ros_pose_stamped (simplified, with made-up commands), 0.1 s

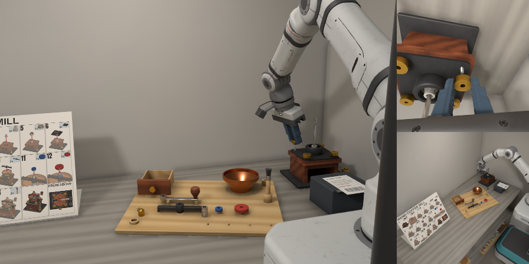R 725 -152 128, 8 -37 -93, 98 21 0, 22. Base. Camera -391 449 488, 94 -23 -26, -25 -97 -3
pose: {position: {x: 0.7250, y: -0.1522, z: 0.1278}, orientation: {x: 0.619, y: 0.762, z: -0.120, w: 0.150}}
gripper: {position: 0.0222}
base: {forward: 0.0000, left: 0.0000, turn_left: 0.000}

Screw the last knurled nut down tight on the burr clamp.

pose: {position: {x: 0.7255, y: -0.1521, z: 0.1259}, orientation: {x: 0.620, y: 0.761, z: -0.118, w: 0.151}}
gripper: {position: 0.0123}
base: {forward: -0.0001, left: 0.0000, turn_left: 0.000}
